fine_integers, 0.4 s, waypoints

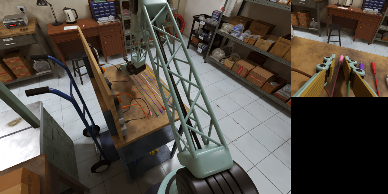R 1072 -100 876, 85 13 -50, 15 -99 0, 24. Camera 51 173 1585, 61 -31 -72, -46 -89 0
107240,-10029,87588,-26528,-1958,-15238,2375

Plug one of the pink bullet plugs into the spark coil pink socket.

108629,-10003,87493,-26511,-1934,-15288,2377
